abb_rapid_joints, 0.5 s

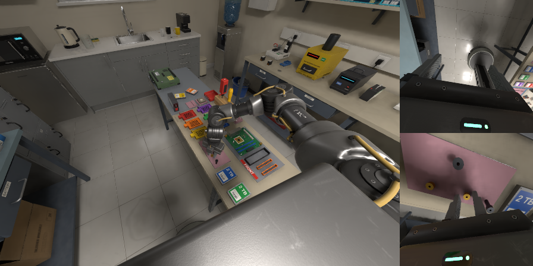R joints 75 34 -107 99 -66 -16 28, 467 -252 25, 0 0 -100, -81 -58 0, 28. L joints -30 139 34 103 -72 38 136, 477 416 438, 0 0 -100, 0 -100 0, 110. Torso joints 873. Base. Camera 121 -30 705, 59 -25 -77, -39 -92 0
T_ROB_R: MoveAbsJ [75.4,34.3,-107.3,98.8,-66.4,-15.5,27.6], vmax, fine, tool0;
T_ROB_R: g_MoveTo 27.7;
T_ROB_L: MoveAbsJ [-29.9,139.0,34.1,102.8,-72.5,38.1,136.0], vmax, fine, tool0;
T_ROB_L: g_MoveTo 110.0;
Set_torso [873.1];
Set_base [0.0,0.0,0.0];

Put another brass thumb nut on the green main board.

T_ROB_R: MoveAbsJ [77.2,35.0,-106.5,101.3,-68.5,-14.6,29.6], vmax, fine, tool0;
T_ROB_R: g_MoveTo 9.4;
T_ROB_L: MoveAbsJ [-29.9,138.9,34.0,102.9,-72.5,38.1,136.1], vmax, fine, tool0;
